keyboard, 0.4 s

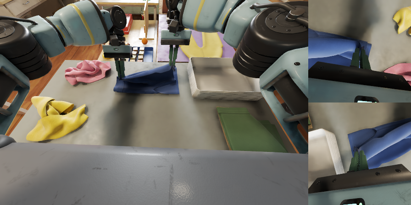R 82 308 393, -1 93 -37, -100 0 3, 4. L -155 350 360, -1 84 -55, -100 1 3, 5. Base. Camera 425, 0 86 51, 100 0 0

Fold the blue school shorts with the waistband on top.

R> f7 s4 k1 x4 L> f5 s3 k1 x5
